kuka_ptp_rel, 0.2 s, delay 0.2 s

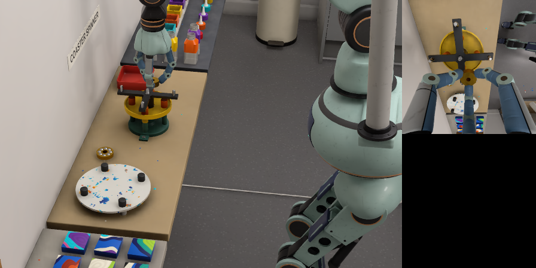R joints -16 27 100 -2 45 -139, 478 140 962, 1 1 -100, -92 39 -1, 25, tips 0 -21 146, 18 9 146, -17 10 145. Torso joints 291. Base. Camera -41 1542 1840, 22 -79 -57, -96 -28 2

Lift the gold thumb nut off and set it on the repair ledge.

PTP_REL {A1 -1.13, A2 0.05, A3 1.38, A4 -0.42, A5 -1.49, A6 9.38}
GRIP(10.5)
